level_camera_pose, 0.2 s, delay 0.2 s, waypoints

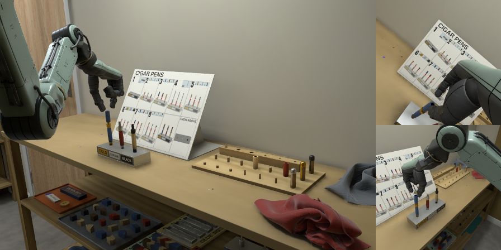R -281 234 1190, 3 100 5, 61 -6 79, 11, tips 20 35 149, 21 78 150, 8 53 89, -13 48 80. Camera 414, -1 26 97, 100 4 0
R430558548503600505561494579011t500500500i500500500m500500500r500500500

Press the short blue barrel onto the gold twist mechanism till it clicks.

R430557548503600505561494579011i500499500
